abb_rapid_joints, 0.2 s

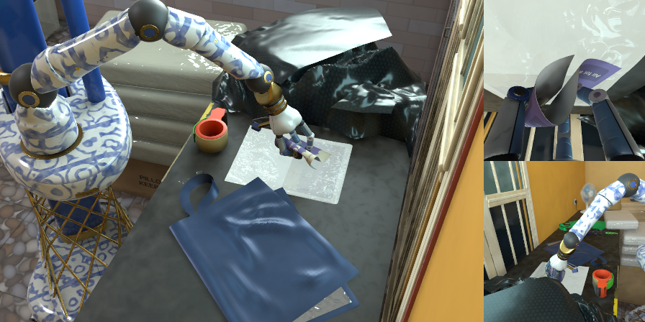R joints -67 56 8 80 -53 25 8, 312 615 20, 36 36 -86, -35 91 24, 6, tips 0 -19 144, 6 2 143, -8 3 143. Torso joints 481. Camera 1258 6 1071, -65 29 -70, 43 90 -2
MoveAbsJ [-67.5,55.6,8.4,80.5,-52.7,24.6,8.1], vmax, fine, tool0;
g_MoveTo 5.8;
Set_thumb [0.0,-18.5,143.9];
Set_index [5.8,1.9,142.6];
Set_middle [-7.6,2.6,143.0];
Set_torso [481.4];

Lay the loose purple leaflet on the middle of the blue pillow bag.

MoveAbsJ [-67.5,55.7,8.4,80.4,-52.7,24.6,8.1], vmax, fine, tool0;
g_MoveTo 11.6;
Set_thumb [0.0,-21.4,145.6];
Set_index [6.8,4.0,144.7];
Set_middle [-9.8,5.1,145.4];
